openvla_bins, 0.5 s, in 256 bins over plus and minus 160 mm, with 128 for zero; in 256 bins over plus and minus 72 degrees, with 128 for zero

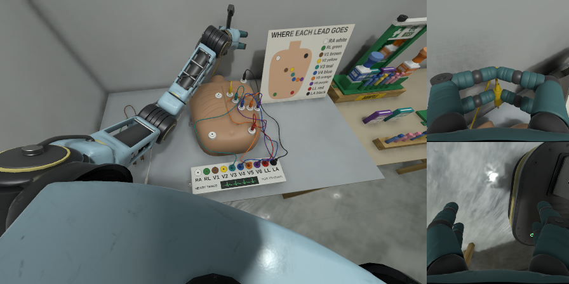R 240 664 700, -1 51 86, -96 -25 13, 112, tips 19 -66 131, 19 66 131, -19 66 131, -19 -66 131. L 89 -433 606, 38 -59 71, 91 36 -19, 0, tips 19 4 108, 19 -7 109, -19 -11 107, -19 11 107. Base. Head 20 62. Camera 1358, 0 -47 -88

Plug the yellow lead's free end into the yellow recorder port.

128 129 128 128 128 128 255 128 128 128 128 128 128 128 128 128 128 128 128 129 117 93 128 128 128 0 128 127 128 128 129 128 128 128 130 128 128 129 128 128 128 128 128
